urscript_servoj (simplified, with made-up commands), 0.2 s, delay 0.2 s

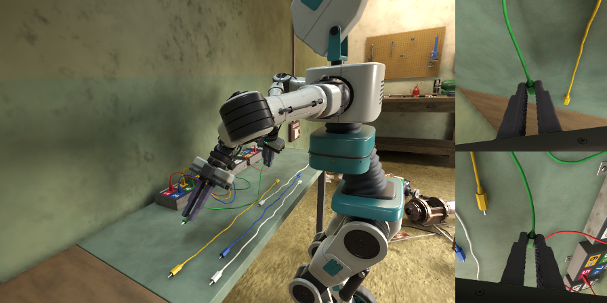R joints 99 -1 -115 108 -97 93 28, 368 -64 78, 27 -42 -86, 94 -9 33, 13. L joints 90 80 -115 130 -140 92 -23, 371 476 80, 25 56 -79, -94 -5 -34, 13. Torso joints 329. Base. Camera -111 942 450, 55 -79 -27, -83 -56 -7
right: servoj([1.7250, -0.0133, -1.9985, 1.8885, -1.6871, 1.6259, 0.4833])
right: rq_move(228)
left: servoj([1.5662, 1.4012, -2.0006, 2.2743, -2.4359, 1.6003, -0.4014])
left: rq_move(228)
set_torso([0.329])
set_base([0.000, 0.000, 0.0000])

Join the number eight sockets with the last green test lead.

right: servoj([1.8167, 0.1909, -2.0409, 2.1845, -1.9039, 1.5649, 0.7344])
right: rq_move(254)
left: servoj([1.5917, 1.2549, -1.9533, 2.4321, -2.3799, 1.6432, -0.0179])
left: rq_move(254)
set_torso([0.331])
set_base([0.000, 0.000, 0.0003])
